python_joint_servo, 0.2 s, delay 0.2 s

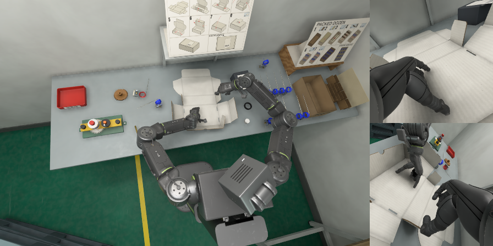R joints 73 41 -71 80 100 -69 -52, 575 -156 157, 6 -5 -100, 13 99 -4, 26, tips 12 11 91, 14 62 91, 6 37 60, -9 36 53, -18 33 48. L joints 69 27 -104 98 24 -44 104, 508 -25 11, -4 -41 -91, -99 10 -1, 61, tips 14 11 103, 13 -88 104, 6 -37 62, -9 -34 56, -18 -33 50. Torso joints 823. Base. Camera 142 246 1133, 27 -14 -95, -16 -98 9
right.servo_j([1.279, 0.722, -1.247, 1.389, 1.752, -1.205, -0.905])
right.gripper.move(0.026)
right.move_thumb(0.012, 0.011, 0.091)
right.move_index(0.014, 0.062, 0.091)
right.move_middle(0.006, 0.037, 0.060)
right.move_ring(-0.009, 0.036, 0.053)
right.move_little(-0.018, 0.033, 0.048)
left.servo_j([1.205, 0.479, -1.815, 1.718, 0.423, -0.767, 1.816])
left.gripper.move(0.061)
left.move_thumb(0.014, 0.011, 0.103)
left.move_index(0.013, -0.088, 0.104)
left.move_middle(0.006, -0.037, 0.062)
left.move_ring(-0.009, -0.034, 0.056)
left.move_little(-0.018, -0.033, 0.050)
torso.move(0.823)
base.move(0.000, 0.000, 0.000)

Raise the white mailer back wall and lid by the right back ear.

right.servo_j([1.184, 0.609, -1.216, 1.057, 1.797, -1.094, -1.412])
right.gripper.move(0.023)
right.move_thumb(0.013, 0.014, 0.090)
right.move_index(0.014, 0.063, 0.091)
right.move_middle(0.006, 0.037, 0.063)
right.move_ring(-0.009, 0.034, 0.056)
right.move_little(-0.018, 0.033, 0.049)
left.servo_j([1.187, 0.467, -1.820, 1.693, 0.410, -0.760, 1.820])
left.gripper.move(0.046)
left.move_thumb(0.010, 0.000, 0.105)
left.move_index(0.011, -0.075, 0.106)
left.move_middle(0.006, -0.037, 0.061)
left.move_ring(-0.009, -0.034, 0.055)
left.move_little(-0.018, -0.032, 0.050)
